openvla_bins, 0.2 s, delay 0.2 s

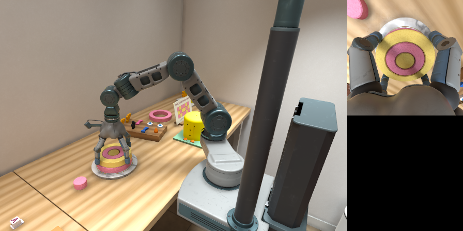R -261 162 939, -7 91 41, 60 -29 75, 148, tips 0 -82 158, 84 0 158, 0 85 157, -85 0 158. Base. Camera 609, 3 -91 -41

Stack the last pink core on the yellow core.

128 117 123 128 128 128 255 128 128 128 128 128 128 128 128 128 128 128 128 128 128 128
